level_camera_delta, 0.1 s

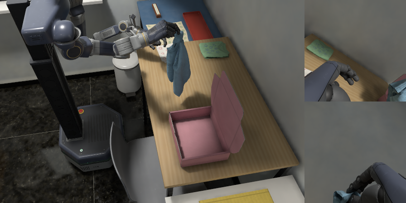R 94 725 980, 84 47 27, 45 -88 15, 0, tips 13 38 124, 25 49 125, 6 53 126, -10 43 56, -22 42 51. L 24 949 1167, 42 22 -88, -90 -2 -43, 52, tips 15 -13 124, 23 -80 126, 6 -81 126, -10 -40 66, -22 -39 60. Base. Camera 1996, -1 78 63, 100 1 0

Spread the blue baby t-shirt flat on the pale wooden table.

R500500500t507542475i492479488m499479487r500500500l501500500 L505489488495514497499t500499500i500501500r500500500l500500499 B500500500
